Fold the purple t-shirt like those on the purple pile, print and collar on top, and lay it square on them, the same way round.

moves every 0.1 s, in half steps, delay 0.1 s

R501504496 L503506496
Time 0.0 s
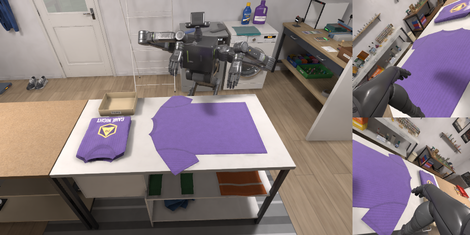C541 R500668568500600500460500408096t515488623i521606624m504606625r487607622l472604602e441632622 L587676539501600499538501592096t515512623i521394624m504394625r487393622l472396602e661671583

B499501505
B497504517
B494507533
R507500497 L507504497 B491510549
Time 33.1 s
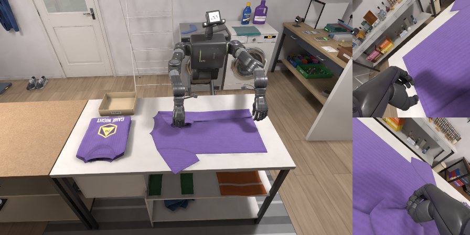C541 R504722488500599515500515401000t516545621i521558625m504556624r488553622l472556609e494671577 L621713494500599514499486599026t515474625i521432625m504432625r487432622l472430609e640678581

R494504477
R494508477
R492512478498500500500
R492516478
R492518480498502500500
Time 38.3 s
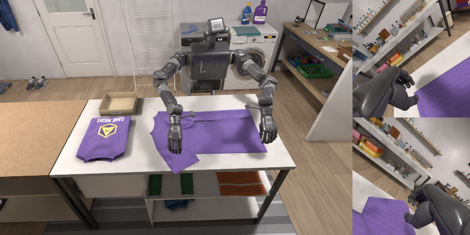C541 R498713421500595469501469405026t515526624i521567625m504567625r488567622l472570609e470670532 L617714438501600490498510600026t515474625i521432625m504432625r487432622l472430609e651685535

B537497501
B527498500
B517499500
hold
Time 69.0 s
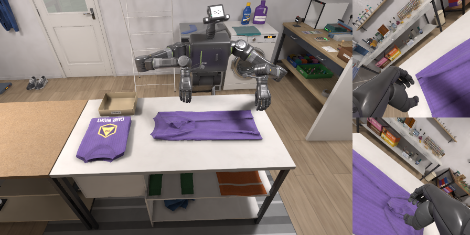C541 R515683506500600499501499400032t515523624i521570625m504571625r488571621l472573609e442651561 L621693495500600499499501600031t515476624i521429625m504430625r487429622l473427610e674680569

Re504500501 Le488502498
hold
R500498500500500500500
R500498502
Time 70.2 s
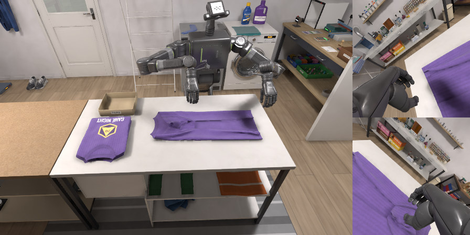C541 R527682500500600500513500401032t515523624i521570625m504571625r488571621l472573609e448650546 L634692501500600500487500599031t515476624i521429625m504430625r487429622l473427610e675680581

B509488575
B509489573
B509490570
B508491563
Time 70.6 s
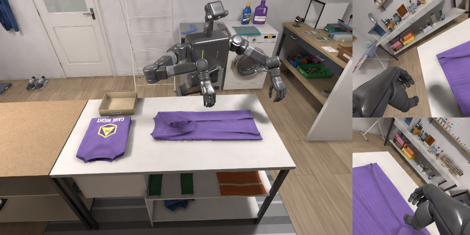C541 R549682491500600500534500406032t515523624i521570625m504571625r488571621l472573609e463650521 L653692516500600500467500594031t515476624i521429625m504430625r487429622l473427610e678680602

B506492552
B504494539
B503496524
hold
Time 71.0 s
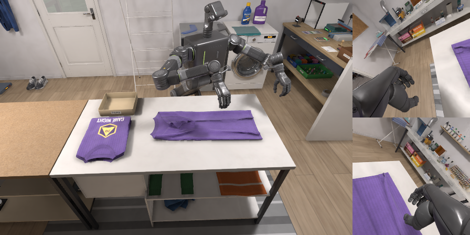C541 R568682489500600500549500413032t515523624i521570625m504571625r488571621l472573609e479650503 L667692530500600500451500587031t515476624i521429625m504430625r487429622l473427610e676680620

hold
hold
hold
hold
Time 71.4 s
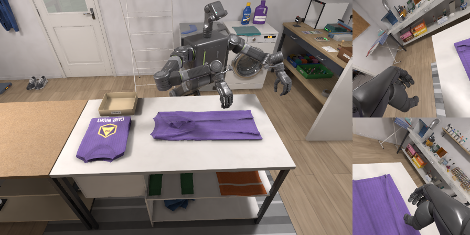C541 R569682489500600500549500413032t515523624i521570625m504571625r488571621l472573609e478650502 L667692530500600500451500587031t515476624i521429625m504430625r487429622l473427610e676680620

hold
R500502502
R505506505503502496500
R513510508509504494500
R522516510514504488500
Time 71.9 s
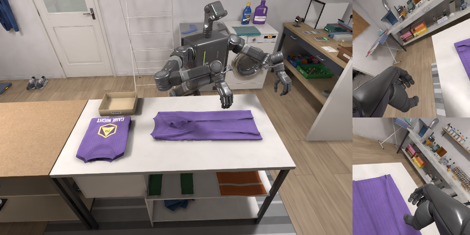C541 R569683489501600501549500413032t515523624i521570625m504571625r488571621l472573609e479650502 L667692530500600500451500587031t515476624i521429625m504430625r487429622l473427610e676680620

R532522514521506484500
R541528520528510481500
R548532523535514476500
R556532527540518473500
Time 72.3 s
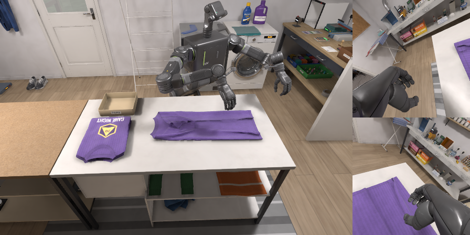C541 R577687493513598517544510411032t515523624i521570625m504571625r488571621l472573609e481654502 L667692530500600500451500587031t515476624i521429625m504430625r487429622l473427610e676680620

R563536530548524470500
R571536536555528468500
R573536534562532465500
R575534533570536464500
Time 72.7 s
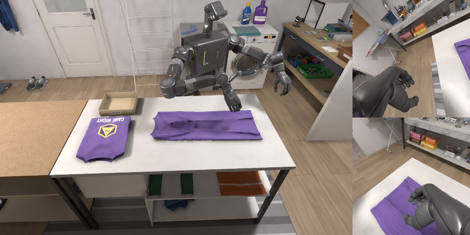C541 R592694500538581544533533412032t515523624i521570625m504571625r488571621l472573609e486663502 L667692530500600500451500587031t515476624i521429625m504430625r487429622l473427610e676680620

R580534529580542464500
R581530525590548464500
R585518522601552462500
R585488516606548457500e531572528
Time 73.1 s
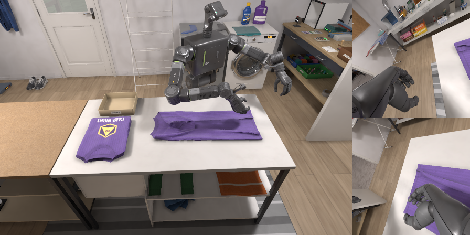C541 R610698506571534562522572435032t515523624i521570625m504571625r488571621l472573609e492677504 L667692530500600500451500587031t515476624i521429625m504430625r487429622l473427610e676680620

R578448509603540450500e530556526
R562412495590532446500e527538519
R548392483580528444500e526526513
R533388464575526447500e527518509
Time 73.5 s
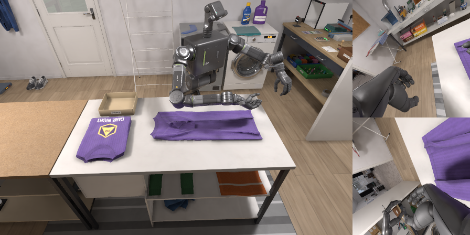C541 R627680505584460536546588490032t515523624i521570625m504571625r488571621l472573609e500691511 L667692530500600500451500587031t515476624i521429625m504430625r487429622l473427610e676680620

R523390445575528447500e529514508
R510404427578532452500e529514508
R500428413579534458500e527514509
R492452401584536463500e529512509
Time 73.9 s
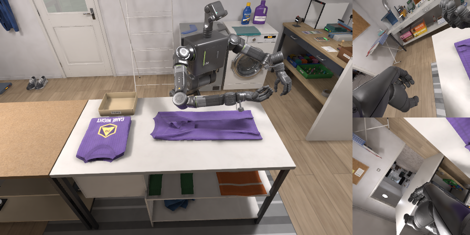C541 R630661491570429494571568517032t515523624i521570625m504571625r488571621l472573609e504694512 L667692530500600500451500587031t515476624i521429625m504430625r487429622l473427610e676680620

R487482394589536470500
R484516399590534476500e529512509
R485546406591534483500e530512512
R488576422593530491500e530512514
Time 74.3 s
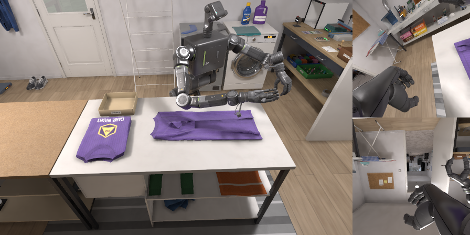C541 R626659468546439435589536530032t515523624i521570625m504571625r488571621l472573609e510697515 L667692530500600500451500587031t515476624i521429625m504430625r487429622l473427610e676680620

R490594443594526495500e528510511
R494612468595520502500e526510511
R496616491592514507500e525504509
R496612509590510509500e522498504
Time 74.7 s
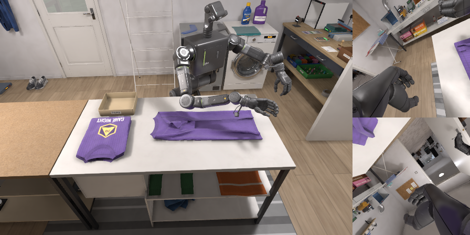C541 R624685456530501405595512530032t515523624i521570625m504571625r488571621l472573609e517701519 L667692530500600500451500587031t515476624i521429625m504430625r487429622l473427610e676680620

R496600520586506508500
R494580521578504507500
R491556517574504506500e509468475
R484536511571508503500e502458468
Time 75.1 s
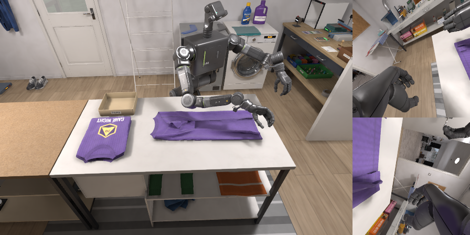C541 R624702460526549417595500530032t515523624i521570625m504571625r488571621l472573609e519699518 L667692530500600500451500587031t515476624i521429625m504430625r487429622l473427610e676680620

R478518506565510502500e496452465
R475508503561510501500e494450466
R475498503555510500500e494452468
R477490506551512499500e493454472
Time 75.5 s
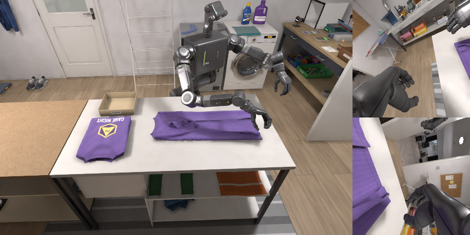C541 R620707462521581445597490521032t515523624i521570625m504571625r488571621l472573609e518691512 L667692530500600500451500587031t515476624i521429625m504430625r487429622l473427610e676679620

R476486508549512501500e495458475
R478480508545510500500e496460479
R478480508541508500500e494462480
R480476508535508500500e495466483
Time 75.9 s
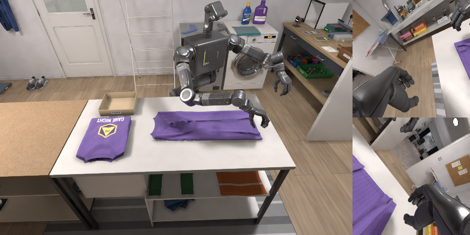C541 R615704464518595473598484509032t515523624i521570625m504571625r488571621l472573609e516683507 L667692530500600500451500587031t515476624i521429625m504430625r487429622l473427610e676680620

R482478507531506500500e497470485
R484478507527506499500e496474489
R487482506522504500500e498476491
R489484506516504499500e500480492
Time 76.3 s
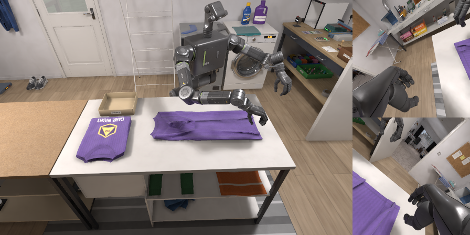C541 R612700467517598492598483501032t515523624i521570625m504571625r488571621l472573609e515678504 L667692530500600500451500587031t515476624i521429625m504430625r487429622l473427610e676680620

R491490504512502500500e499484494
R493494503508502500500
R496498501
R498498502
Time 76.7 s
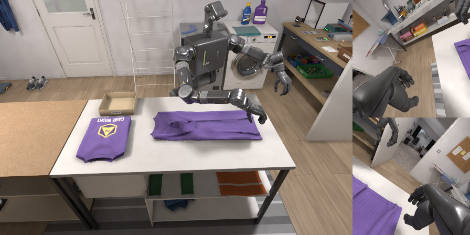C541 R611698467517598500598483498032t515523624i521570625m504571625r488571621l472573609e514675503 L667692530500600500451500587031t515476624i521429625m504430625r487429622l473427610e676680620

hold
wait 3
R500504500 L492502500500506500500t500501500m500499500r500499500l500499500
R500506500 L486502499500514500500
R502508500500500502500 L480504496500520500500
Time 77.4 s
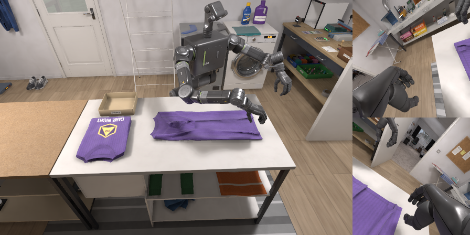C541 R611698467517598500598483498032t515523624i521570625m504571625r488571621l472573609e514675503 L667692530499600500452500588032t515476624i521429625m504430625r487429622l473427610e676680620

R502506500i500501500m500501500r500501500l500501500 L478504496500522500500i500499500
R502506500 L476504496500524500500
R500508500500500502500t500499500i500501500 L476504498500526500500t500501500m500499500r500499500l500499500
R502510502 L474504495500528500500
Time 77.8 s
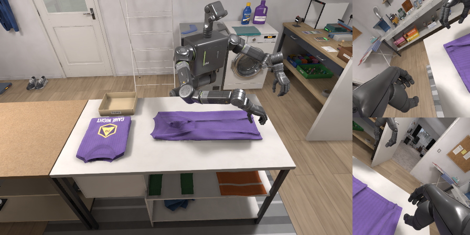C541 R611699467516599500599484498033t515523624i521571625m504571625r488572621l472574609e515675503 L663693529500600500466500594033t515477624i521429625m504429625r487428622l473427610e676680620

R502510500i500501500r500501500 L472506495500528500500
R502512500500498502500 L471508494500530500500t501501500
R502512498m500501500l500501500 L471508494500532500500i500499500l500499500
R504510501500500502500 L471508494500532500500
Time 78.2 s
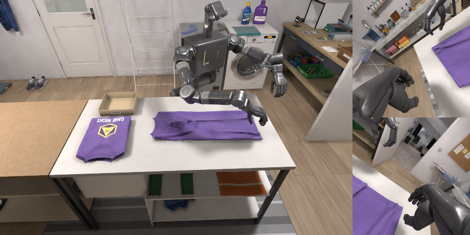C541 R612701467515599500599485498035t515522624i521572626m504572625r487572622l472574609e516676504 L658694528500600500485500599034t515478624i521429625m504428625r487427622l473426610e676680620

R502512500500500502500t500499500 L469510494498534500500t500501500m500499500r500499500
R502512500 L466510496498536500500
R502514498500500502500i500501500r500501500l501501500 L468510496500536500500t500501500i500499500m500499500l500499500
R504514499500500502500t501499500 L469512494500534500500
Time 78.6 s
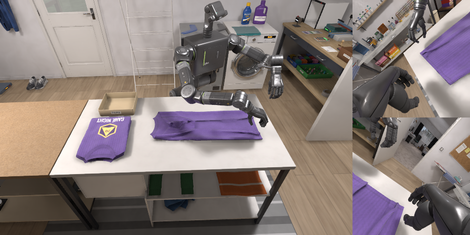C541 R613703467514599500599486499036t514522624i521572626m504572625r487573622l472575609e518676504 L651696527500600500513500599036t515479624i521428625m504427625r487427622l473425610e675682618

R504512499500500502500i500501500m500501500l500501500 L469512494500534500500t500501500m500499500r500499500
R504512501500498502500 L469514494500536500500
R502512500t500499500i500501500m500501500r500501500l500501500 L469514494500536500500t500501500i500499500l500499500
R502514500500500502500 L469514494500536500500
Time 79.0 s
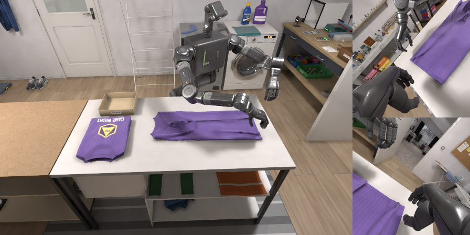C541 R614705466512599500599488499037t515521624i521573626m504573625r487574622l472576609e520676504 L646698525500600500534500594038t515479624i521427625m504426625r487426622l473424610e674682616

R504514499499500504500m500501500 L469514494500536500500t500501500m500499500r500499500
R504514499 L470516496500536500500
R504512499502500502500t500499501i500501500r500501500l500501500 L470516496500536500500t500501500i500499500l500499500
R504514501502500502500 L472516497500536500500
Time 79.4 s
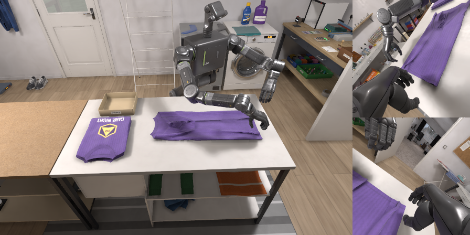C541 R615708466510600500600490500039t515520624i521574626m504574625r487574622l473576609e522676505 L640701524500600500557500582039t515480624i521426625m504426625r487425622l473424610e672684612

R504514501t500499500m500501500 L471516494500536500500t500501500m500499500r500499500
R504514501500498502500 L472516495500534500500
R504514499499500504500t500499500i500501500r500501500l500501500 L474516495500532500500t500501500i500499500l500499500
R504512499t500499500 L476518498500532500500
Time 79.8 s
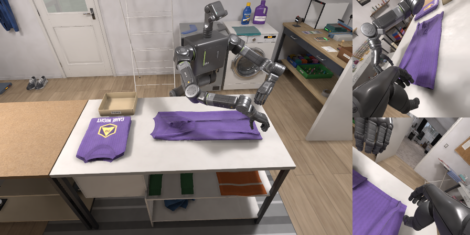C541 R616711466508600500600492500041t515519624i521575626m504575625r487575622l473577609e524676505 L634704523500600500576500565041t515481624i521425625m504425625r487424622l472423610e669685607

R504512501500500502500t500499500m500501500 L476518498500532500500t500501500
R502514500500498502500 L476518498500530500500
R504514501t500499500l500501500 L476518496500528502500t500501500m500499500r500499500l500499500
R502512498500500502500 L480522498500528502500
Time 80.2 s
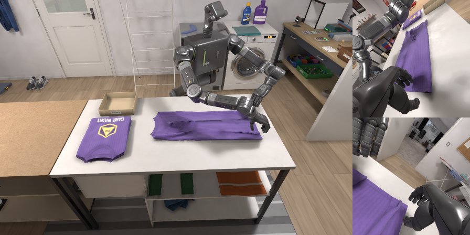C541 R617713465506600500600494501043t515518624i521576626m504576625r487576622l473578609e527676506 L629707522500600500588500547042t515482624i521424625m504424625r487424622l472422610e667685602

R504510501500500502500i500501500r500501500 L480522498500528502500i500499500
R504510501 L482522499500526500500
R504510501500500502500m500501500l500501500 L482520497498524500500t500501500
R502510500 L484520499500522500500
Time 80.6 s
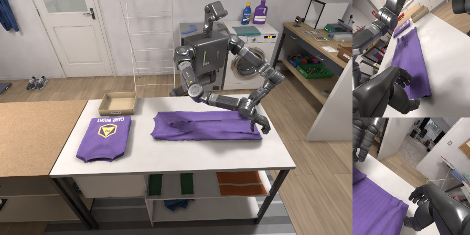C541 R618715465505600500600495501044t515518624i521576626m504576625r487577622l472579609e529676507 L626711522499600500596501529044t515482624i521424625m504424625r487423622l472421610e664686597

R502510500500500502500t500499500r500501500 L484520499500520502500
R502510500 L486520499500518502500
R502508500500498502500 L486520499500518502500m500499500r500499500l500499500
R502508500 L488518500500518500500
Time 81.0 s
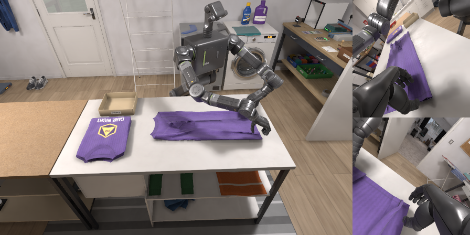C541 R619717465504600500600496501045t515517624i521576626m504577625r487577622l472579610e531676507 L623715521498600500599502514044t515483624i521423625m504424625r487423622l472421610e661687594

R502508500i500501500 L490516500500516500500
R502508500500500502500 L490514500500514500500
R500506500 L492512500500512500500
L496508499
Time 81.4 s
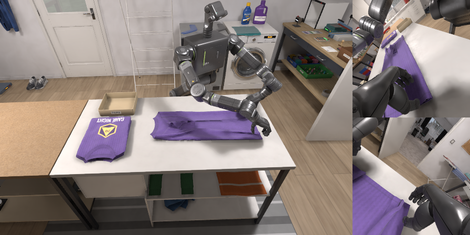C541 R619719465503600500600497502045t515517624i521577626m504577625r487578622l472579610e532675508 L621718521498600500600502503045t515483624i521423625m504423625r487422622l472420610e659688591

hold
hold
hold
R498506502 L498506502
R498512502 L498510502
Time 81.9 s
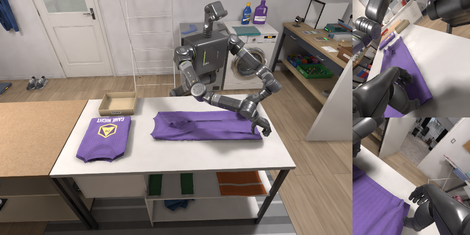C541 R620719464502600500600498502045t515517624i521577626m504577625r487578622l472579610e533675508 L620719521498600500600502500045t515483624i521423625m504423625r487422622l472420610e658688590

R498516502 L497516504
R499516504 L495518503
R499520504 L495522503
R497522504 L496522501
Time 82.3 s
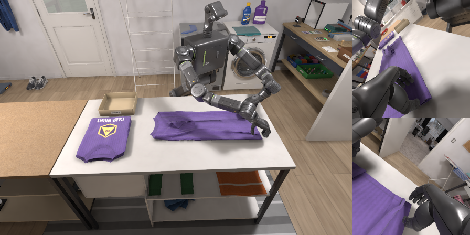C541 R619722465502600500600498502045t515517624i521577626m504577625r487578622l472579610e533677508 L620722521498600500600502500045t515483624i521423625m504423625r487422622l472420610e657689591

R498522502 L498522502
R498520502 L498522502
R499520504 L497520504
R497520504 L497520504
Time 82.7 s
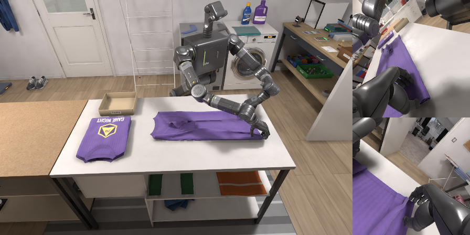C541 R619726465502600500600498502045t515517624i521577626m504577625r487578622l472579610e533678509 L619726521498600500600502500045t515483624i521423625m504423625r487422622l472420610e657690592

R498516502 L498516502
R498514502 L498514502
L498510502500500498500
Rm500501500
